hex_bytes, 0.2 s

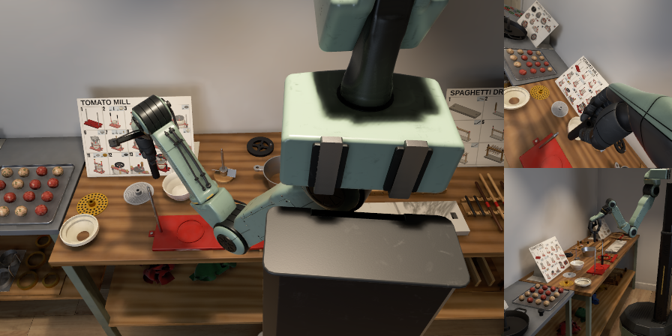R -299 791 825, 0 100 1, -40 -1 92, 11, tips 19 42 148, 31 72 150, 8 72 149, -14 51 68. Base. Camera 1948, -1 72 70, 100 2 0

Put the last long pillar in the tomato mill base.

91F7C17C77FD7EB7A4FF8800800800800800800800800800800800800800800800
